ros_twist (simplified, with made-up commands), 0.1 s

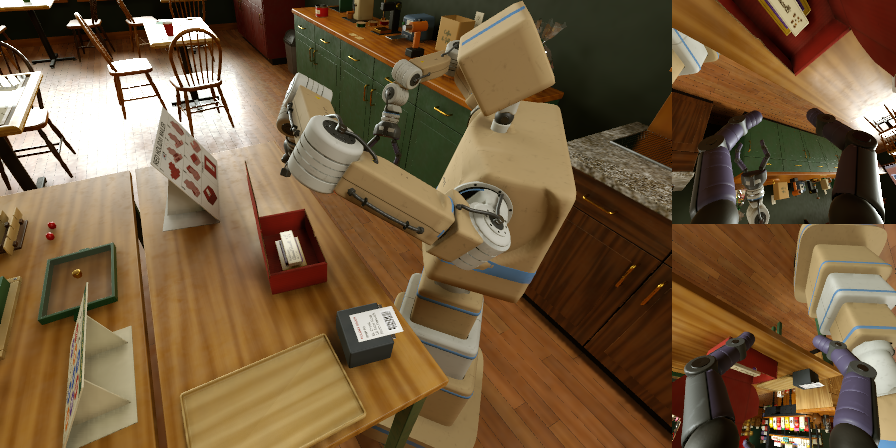R 334 -263 175, 0 43 -90, -100 0 0, 66, tips 0 -42 146, 0 41 146. L 457 62 297, 12 -42 -90, 99 0 13, 51, tips 0 34 146, 0 -33 147. Base. Camera 91 780 825, 27 -70 -66, -93 -38 2

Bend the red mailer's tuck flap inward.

right_twist: {linear: {x: 0.000, y: 0.006, z: 0.001}, angular: {x: 0.00, y: 0.00, z: 0.00}}
right_gripper: {position: 0.066}
right_thumb: {thumb_x: 0.000, thumb_y: 0.000, thumb_z: 0.000}
right_index: {index_x: 0.000, index_y: 0.000, index_z: 0.000}
left_twist: {linear: {x: 0.001, y: 0.007, z: -0.001}, angular: {x: 0.00, y: 0.00, z: 0.00}}
left_gripper: {position: 0.051}
left_thumb: {thumb_x: 0.000, thumb_y: 0.000, thumb_z: 0.000}
left_index: {index_x: 0.000, index_y: 0.000, index_z: 0.000}
cmd_vel: {linear: {x: 0.020, y: -0.064}, angular: {z: 0.20}}
